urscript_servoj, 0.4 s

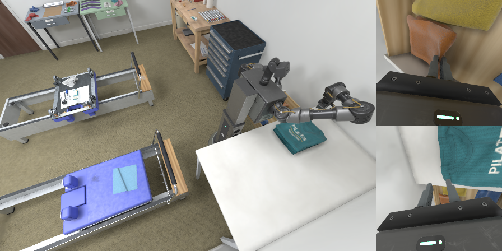R joints 131 41 -115 126 -73 6 74, 499 -279 1042, 34 -1 -94, -93 -15 -33, 33. L joints 87 -3 -133 117 -74 -51 -52, 461 100 736, 58 1 -82, -82 -1 -58, 7. Torso joints 675. Base. Camera -789 -669 2081, 17 52 -84, 94 -35 -2
servoj([2.2848, 0.7177, -2.0129, 2.2039, -1.2663, 0.1059, 1.2903]) # right
rq_move(179) # right
servoj([1.5145, -0.0465, -2.3156, 2.0393, -1.2973, -0.8983, -0.9069]) # left
rq_move(238) # left
set_torso([0.675])
set_base([0.000, 0.000, 0.0000])

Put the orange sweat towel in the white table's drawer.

servoj([2.2875, 0.7182, -2.0121, 2.2033, -1.2673, 0.1090, 1.2894]) # right
servoj([1.4938, -0.1680, -2.4273, 2.0688, -1.3512, -0.9273, -0.6818]) # left
rq_move(241) # left
set_torso([0.674])
set_base([0.000, 0.000, -0.0003])
